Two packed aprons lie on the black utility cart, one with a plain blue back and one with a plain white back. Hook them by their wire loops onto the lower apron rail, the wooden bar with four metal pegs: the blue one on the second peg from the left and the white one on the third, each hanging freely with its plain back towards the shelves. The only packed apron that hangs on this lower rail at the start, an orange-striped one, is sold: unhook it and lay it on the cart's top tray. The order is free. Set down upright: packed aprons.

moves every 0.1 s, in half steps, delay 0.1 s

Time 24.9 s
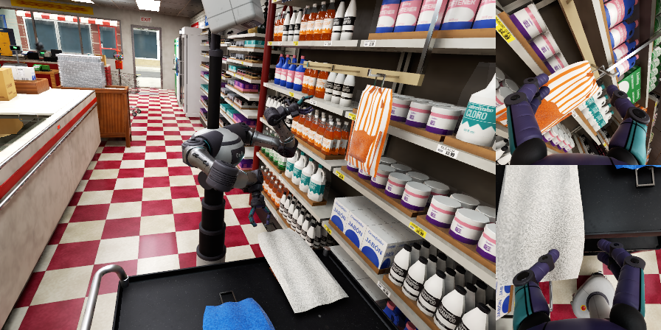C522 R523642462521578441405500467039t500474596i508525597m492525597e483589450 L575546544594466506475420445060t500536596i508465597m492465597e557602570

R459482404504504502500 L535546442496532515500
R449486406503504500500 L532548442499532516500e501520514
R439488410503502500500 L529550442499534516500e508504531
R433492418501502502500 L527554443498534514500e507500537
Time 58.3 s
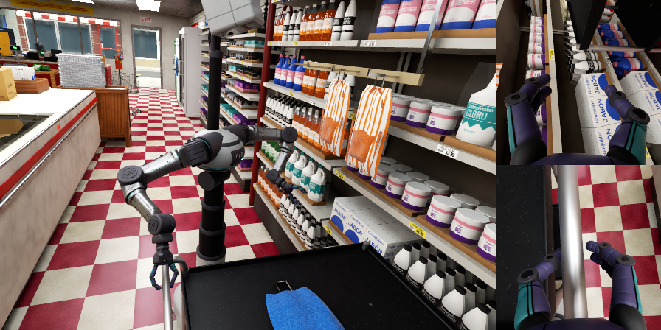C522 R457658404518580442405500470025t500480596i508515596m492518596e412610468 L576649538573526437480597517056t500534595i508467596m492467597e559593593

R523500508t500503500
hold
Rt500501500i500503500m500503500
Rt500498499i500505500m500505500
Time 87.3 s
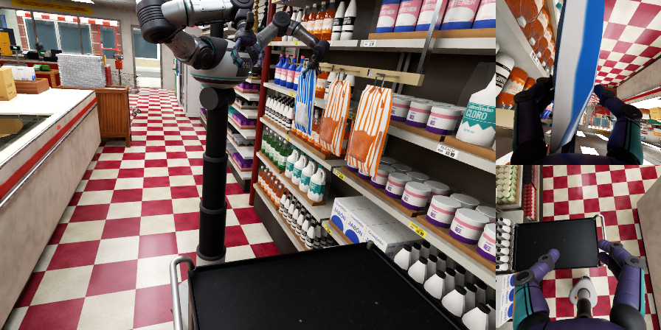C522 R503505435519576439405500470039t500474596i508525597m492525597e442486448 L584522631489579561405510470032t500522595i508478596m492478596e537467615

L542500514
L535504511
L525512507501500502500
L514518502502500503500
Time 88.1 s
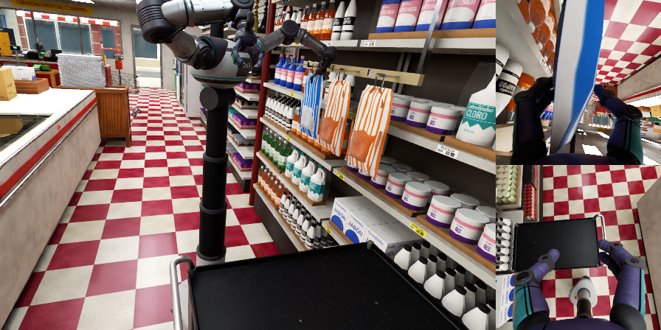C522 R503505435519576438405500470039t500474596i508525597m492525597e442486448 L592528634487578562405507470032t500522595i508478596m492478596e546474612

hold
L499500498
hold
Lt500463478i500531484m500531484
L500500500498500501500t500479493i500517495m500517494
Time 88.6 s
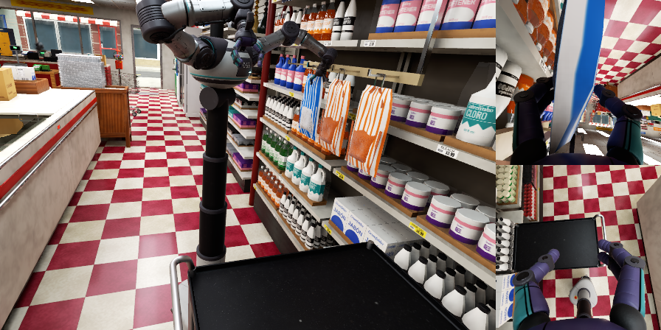C522 R503505435519576438405500470039t500474596i508525597m492525597e442486448 L592529633486577562405507470032t500522595i508478596m492478596e546475611

Lt500501500i500501500m500501500
Li500499500m500499500
hold
Lt500499500m500499500
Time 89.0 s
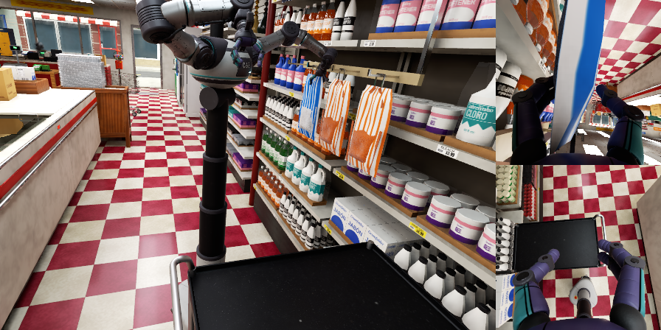C522 R503505435519576439405500470039t500474596i508525597m492525597e442486448 L592529633486578561405506470037t500525595i508476596m492476596e546475612

Lt500501500i500499500m500499500
Lt500504500i500495500m500495500
Lt500509500i500490500m500492500
Lt500509500m500492500
Li500494500m500494500
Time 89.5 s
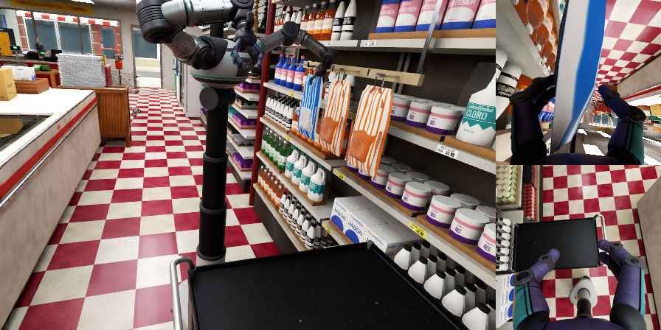C522 R503505435519576439405500470039t500474596i508525597m492525597e442486448 L592529633486578561405507470048t500530595i508471596m492471597e546475612

Lt500502500
hold
hold
hold
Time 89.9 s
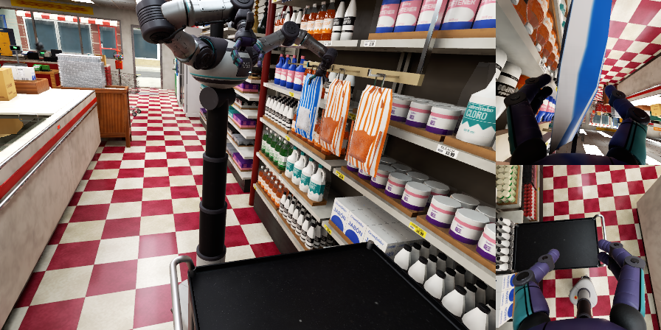C522 R503505435519576439405500470039t500474596i508525597m492525597e442486448 L592529633486578561405507470056t500534595i508467596m492467596e546475612

L500490493500500497500
L501474482502500493500
L503462473504500492500
L504458468503500490500
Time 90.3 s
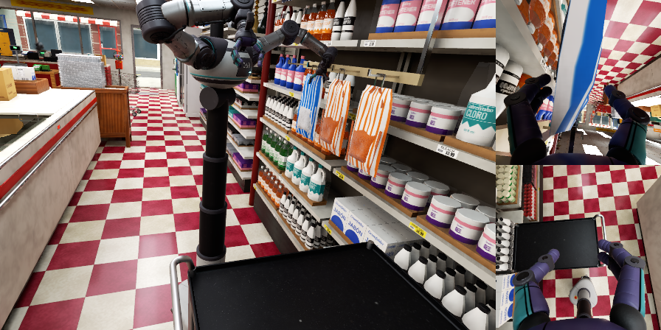C522 R503505435519576438405500470039t500474596i508525597m492525597e442486448 L592526631489577562405510470056t500534595i508467596m492467596e545472610

L505458466503500490500
L504458468503500490500
L486464468503500488500
L460476465505500484500
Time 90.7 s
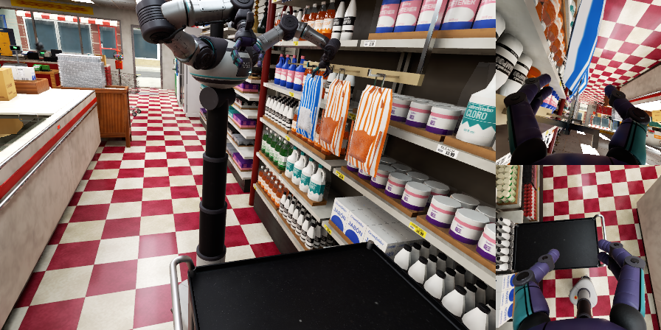C522 R503505435519576439405500470039t500474596i508525597m492525597e442486448 L593517624494577564406518471056t500534595i508467596m492467596e542466608

L432488465506500481500
L414496464506500478500
L414500464506500478500e439444480
L425500468506500481500e440430418
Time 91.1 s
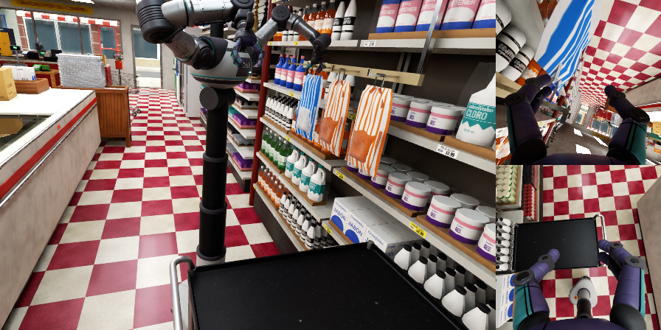C522 R502505435519576438405500470039t500474596i508525597m492525597e442486448 L576514615508573568411536473056t500534595i508467596m492467596e530455608

L439500475505498486500e444438390
L456500480503498490500e459464411
L473500490501500494500e477484448
L490500500500500497500
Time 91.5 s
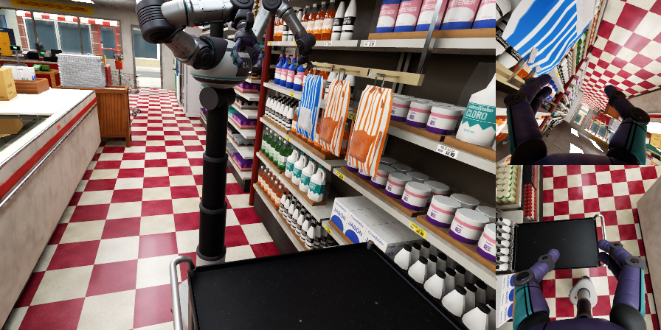C522 R503505434519577439405500470039t500474596i508525597m492525597e442486448 L566514610514570570414544473056t500534595i508467596m492467596e520446589

hold
L501500502
hold
L499500498
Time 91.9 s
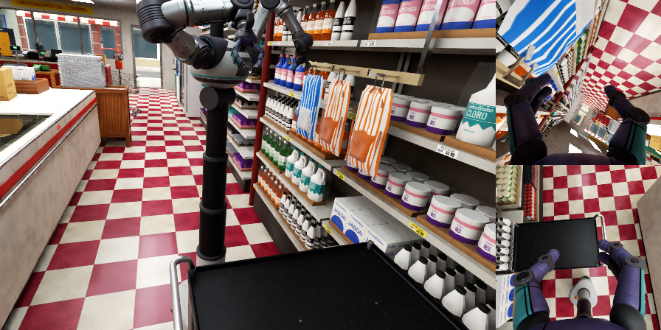C522 R503505435519576439405500470039t500474596i508525597m492525597e442486448 L566514611514570570414544473056t500534595i508467596m492467596e520446589

hold
hold
hold
hold
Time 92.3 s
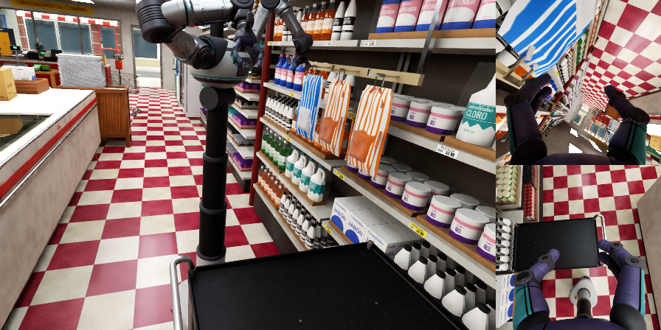C522 R503505435519576438405500470039t500474596i508525597m492525597e442486448 L566514611514570570414544473056t500534595i508467596m492467596e520446589

hold
hold
L502500499499500498500
L507504492499498496500
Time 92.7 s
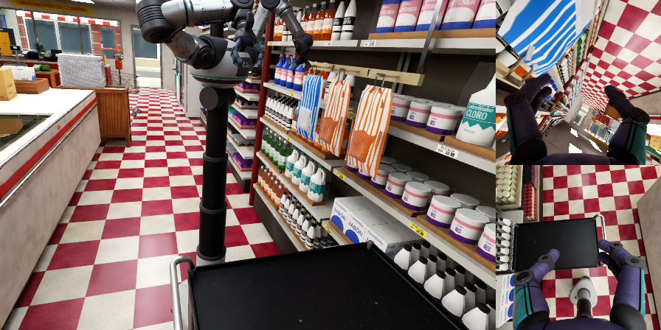C522 R503505435519576439405500470039t500474596i508525597m492525597e442486448 L566515610514570570415545473056t500534595i508467596m492467596e520446589

L511506485499496491500e511506502
L515510477495494486500e515508507
L519514469494492482500e521508505
L523516461491490477500e525510504
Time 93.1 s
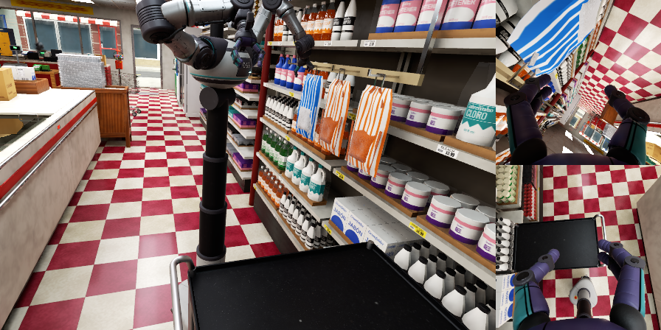C522 R503505435519576438405500470039t500474596i508525597m492525597e442486448 L569517606518570569420551468056t500534595i508467596m492467596e524448589

L527518453487488472500e529514506
L527520446483486470500e532518506
L527522438478482467500e536520508
L526522431472478461500e537524510
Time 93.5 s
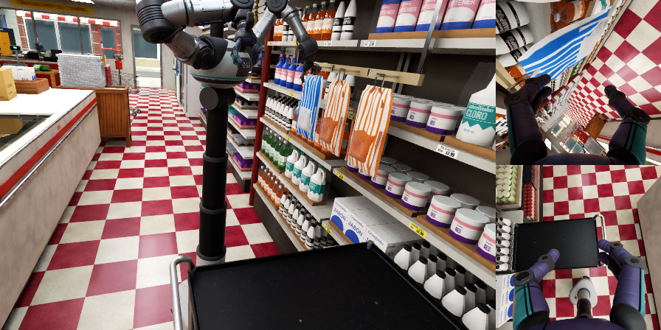C522 R503505435519576439405500470039t500474596i508525597m492525597e442486448 L575521594527573562438563453056t500534595i508467596m492467596e531451590

L526522427466472458500e537528510
L523518423459466458500e538530512
L521514420452460458500e538532514
L518512420446452460500e537534513
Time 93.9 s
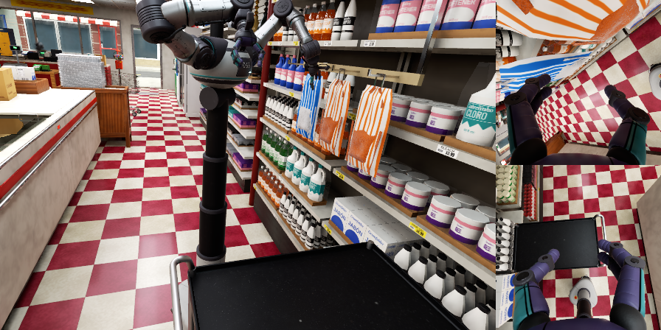C522 R503505435519576438405500470039t500474596i508525597m492525597e442486448 L581525576538580547473558423056t500534595i508467596m492467596e539458593

L515508422438444463500e535536514
L514502425432436468500e532538516
L511500427429430475500e531540515
L508498432427426482500e526540516
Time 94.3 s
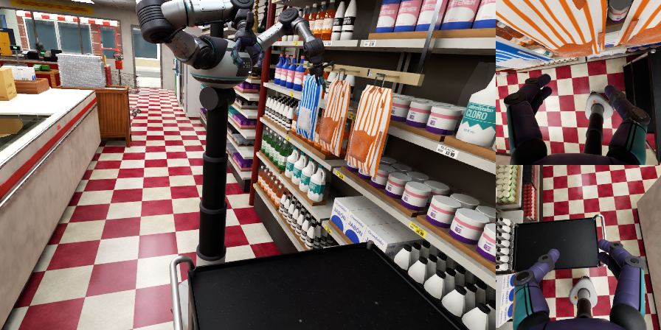C522 R503505435519576439405500470039t500474596i508525597m492525597e442486448 L584526557541589521532508406056t500534595i508467596m492467596e546466596

L505494439426424490500e523538518
L502492442426424497500e520536517
L501490447428424506500e517536517
L501486454429424512500e515534517
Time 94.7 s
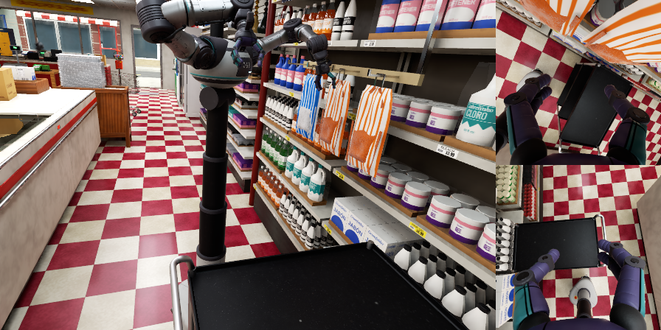C522 R503505435519576439405500470039t500474596i508525597m492525597e442486448 L585525545536593493577466447056t500534595i508467596m492467596e551474599

L503482460435426516500e512532516
L505480466440430519500e509530516
L507478475444434521500e507528517
L509476481449438522500e506526515
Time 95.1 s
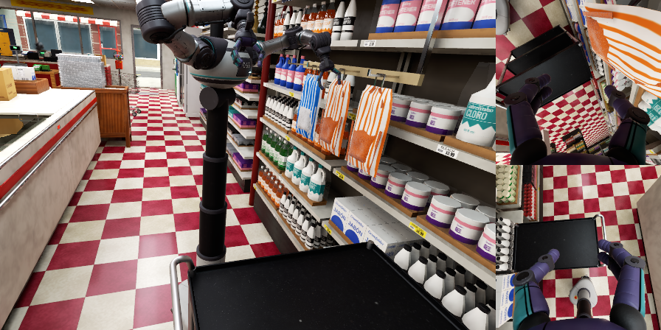C522 R503505435519576439405500470039t500474596i508525597m492525597e442486448 L586520538533589470594468509056t500534595i508467596m492467596e553481603

L511478487457446522500e503522515
L509480491461452521500e502520513
L508482494467460519500e501516512
L508484497473468517500e501514509
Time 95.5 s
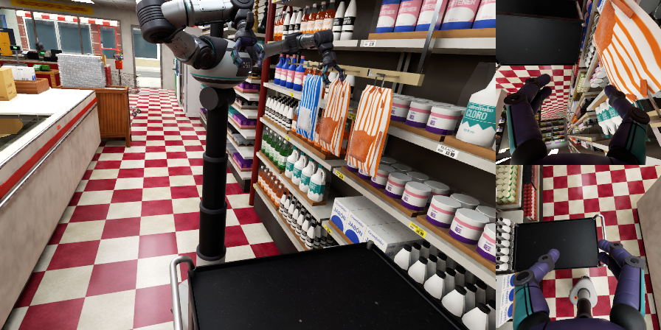C522 R503505435519576439405500470039t500474596i508525597m492525597e442486448 L588516536532585458589488544056t500534595i508467596m492467596e554485605

L507488500479476513500e500510507
L506492501486482508500e499504506
L503494500492490506500e500502503
hold
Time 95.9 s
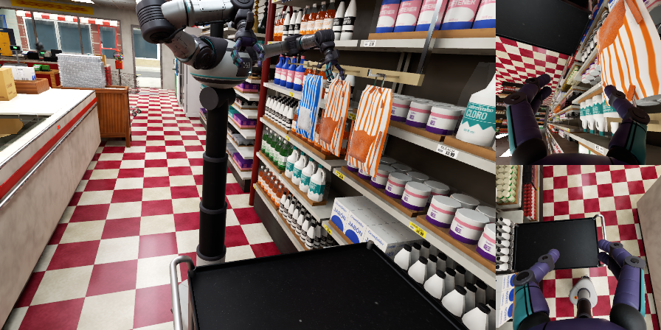C522 R503505435519576438405500470039t500474596i508525597m492525597e442486448 L589514535532582453582500557056t500534595i508467596m492467596e554486606

hold
L503500500i500501500m500501500
L518498504502498499500t500503500i500498500m500497500
L539494509500494500500t500506500i500494500m500494500
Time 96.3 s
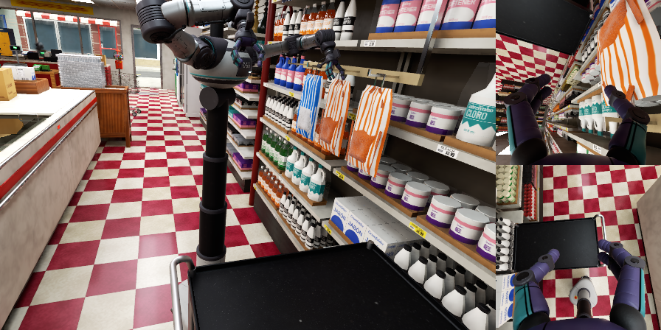C522 R503505435519576439405500470039t500474596i508525597m492525597e442486448 L591514536533582453582500557056t500534595i508467596m492467596e554486606

L558492512500492500500t500510500i500490500m500490500
L571492515500492500500
L571492515500492500500i500495500
L566492516500494500500t500502500
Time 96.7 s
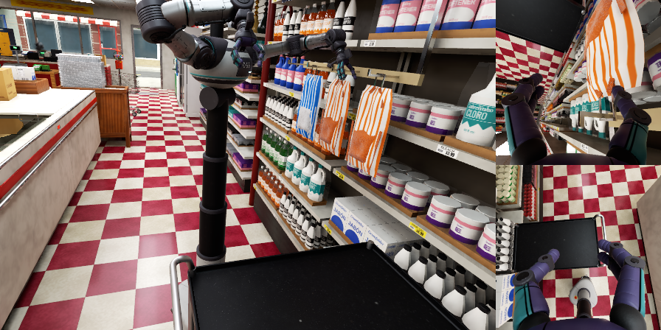C522 R503505435519576439405500470039t500474596i508525597m492525597e442486448 L605512539535582455579500562074t500543596i508458596m492458597e556487601

L558496515500496500500
L551498515
L549498516
L549498516
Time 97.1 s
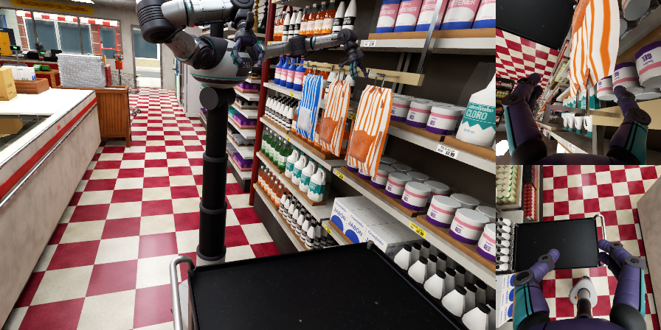C522 R503505435519576438405500470039t500474596i508525597m492525597e442486448 L618512542536582455578501563076t500544596i508457596m492457597e557488593

L539500513
L528502507
L513516498
L506530488
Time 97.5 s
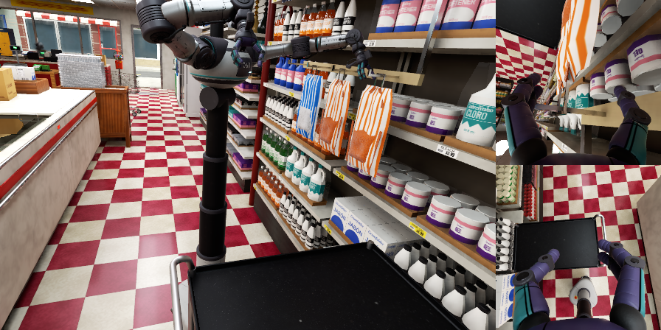C522 R503505435519576439405500470039t500474596i508525597m492525597e442486448 L623513543536582455578501563076t500544596i508457596m492457597e558489585

L504540485
L504540485
L502536486
L501528487t500497500i500503500m500502500
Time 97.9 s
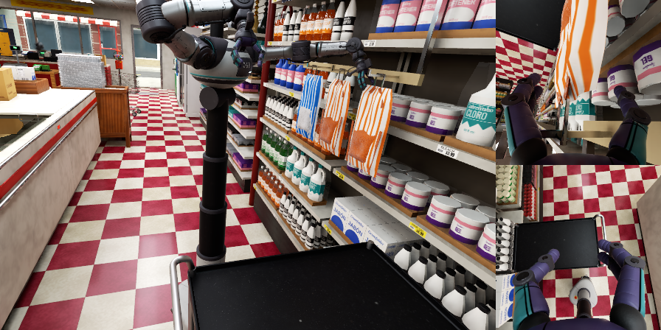C522 R503505435519576439405500470039t500474596i508525597m492525597e442486448 L624522540536582456577500563076t500544596i508457596m492457597e559493583

L496516491t500493500i500506500m500506500
L491504494t500490500i500509500m500509500
L490500497t500489500i500511500m500511500
L492498496i500506500m500506500
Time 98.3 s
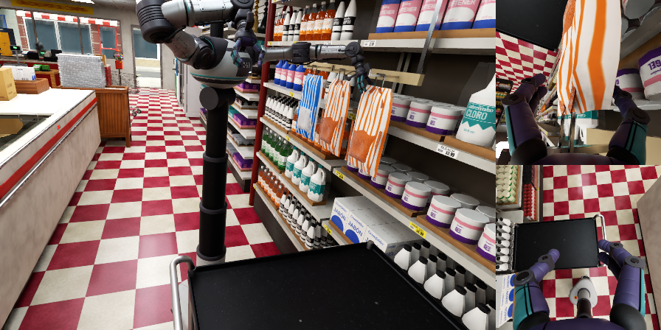C522 R503505435519576439405500470039t500474596i508525597m492525597e442486448 L623524538536582456577500563059t500535596i508465596m492465597e559494585

L491498494i500506500m500506500
L491498494t500495501i500509500m500509500
L491500494t500479497i500522497m500521497
L491500494t500463485i500533490m500533490
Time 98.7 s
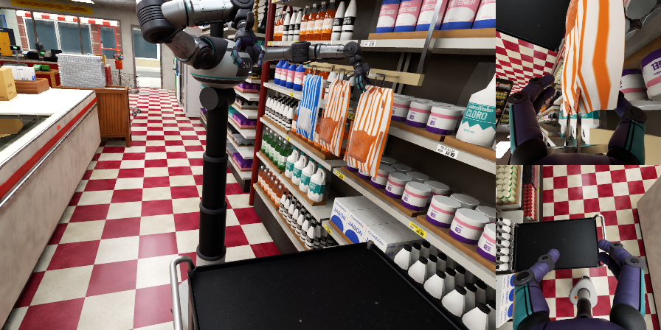C522 R503505435519576439405500470039t500474596i508525597m492525597e442486448 L621524537536582456577500563030t500522596i508481596m492480596e559494586

L498508494t500503500i500495501m500495501
L505516494t500516502i500486502
L508522494502500499500t500519502i500484502m500479503
L510520493t500510500i500491500m500489500
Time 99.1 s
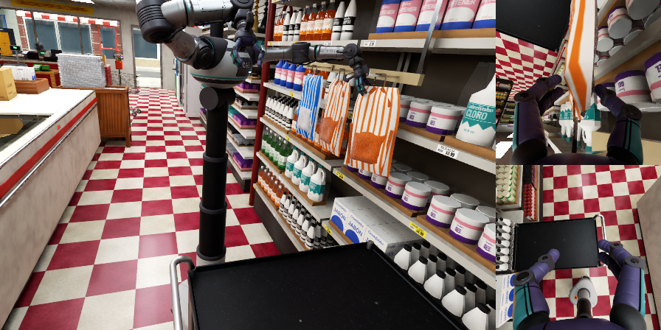C522 R503505435519576439405500470039t500474596i508525597m492525597e442486448 L622527536536582456577500563045t500529596i508472597m492474597e559495585

L508518494t500502499i500498499m500497499
L506514495t500498500
L503508498m500501500
L502506499i500501500
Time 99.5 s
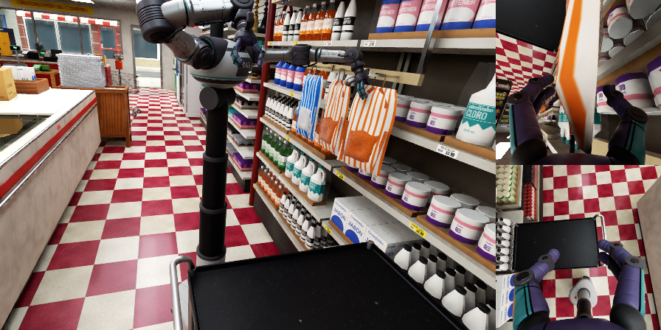C522 R503505435519576439405500470039t500474596i508525597m492525597e442486448 L623530535536582456577500563049t500531596i508470596m492470597e559497581

Lt500499500
Li500502500m500502500
L498498501t500496500i500505500m500505500
Lt500496500
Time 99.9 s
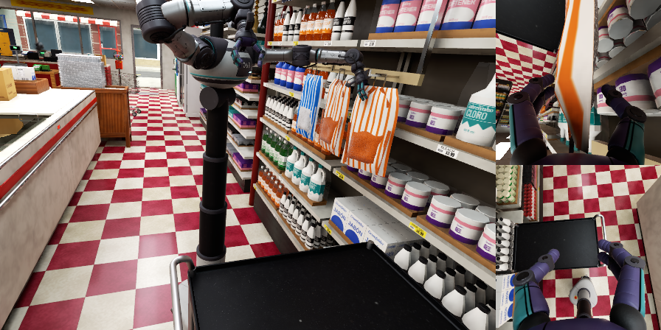C522 R503505435519576439405500470039t500474596i508525597m492525597e442486448 L623530535537582456577500563047t500530596i508472596m492472597e559497581

Lt500496500i500505500m500505500
Lt500495500i500505500m500505500
Lt500495500i500505500m500505500
Lt500495500i500505500m500505500
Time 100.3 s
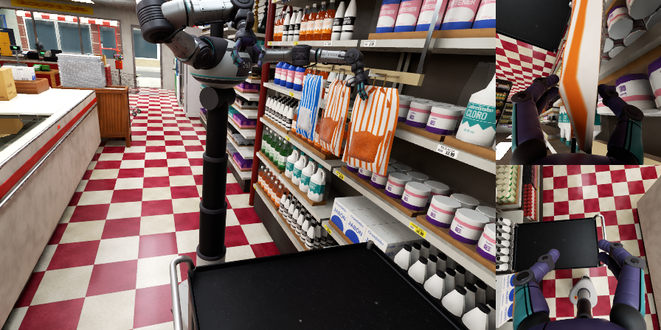C522 R503505435519576439405500470039t500474596i508525597m492525597e442486448 L623530535536582456577500563037t500524596i508476597m492476597e559497581

Lt500499500i500501500m500501500
Lt500482495i500513497m500513497
Lt500468484i500526491m500526490
Lt500461473i500534484m500534483
Lt500463474
Lt500463473i500535483m500535483
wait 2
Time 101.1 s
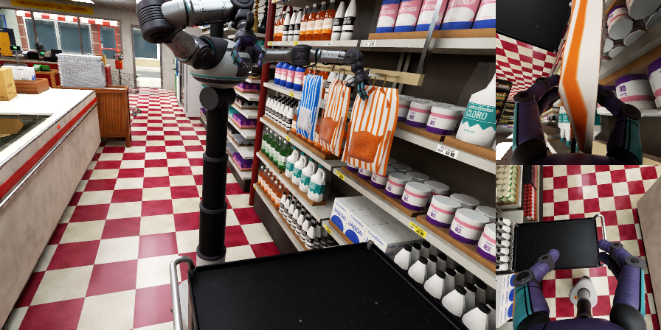C522 R503505435519576439405500470039t500474596i508525597m492525597e442486448 L623530535536582456577500563032t500521595i508477596m492477597e559497581

L498482504
L498468507
L492462506
L482462503
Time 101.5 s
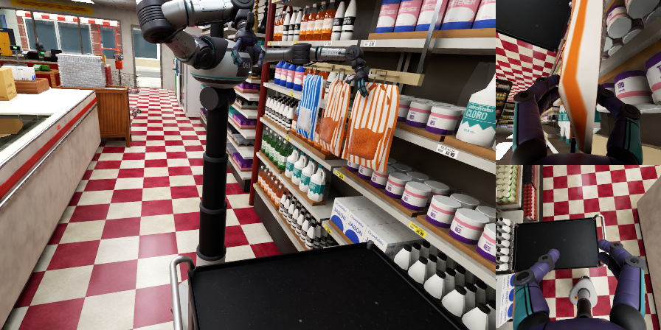C522 R503505435519576439405500470039t500474596i508525597m492525597e442486448 L622524536536582456577500563032t500521595i508477596m492477597e559494583

L468474496
L456490490
L449496485
L448498483
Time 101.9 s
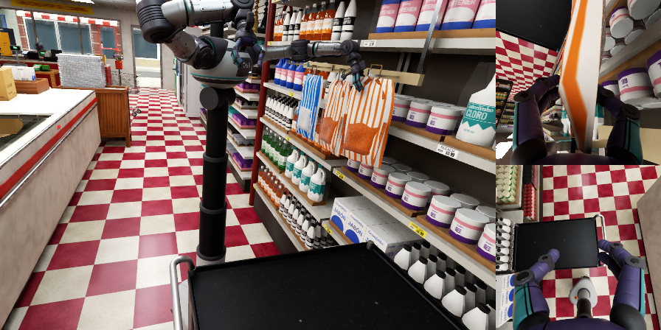C522 R503505435519576439405500470039t500474596i508525597m492525597e442486448 L614522533536582456577500563032t500521595i508477596m492477597e558491591

L448498486
L448498486
L449498485
L449496481499502498500
